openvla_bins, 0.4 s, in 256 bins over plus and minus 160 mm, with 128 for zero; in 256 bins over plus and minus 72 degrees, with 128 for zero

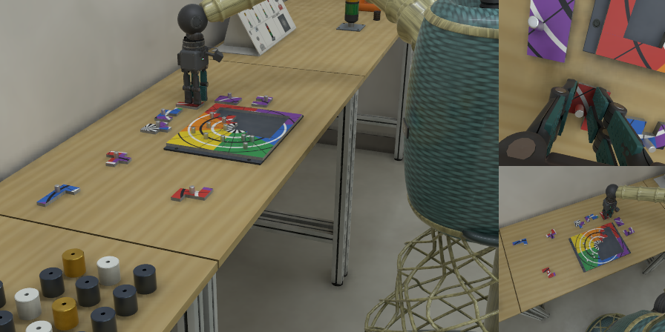R -159 -209 2133, 1 91 42, -41 39 -83, 27. Base. Camera 747, -1 -90 -43

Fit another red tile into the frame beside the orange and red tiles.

128 128 128 128 128 128 16 128 128 128
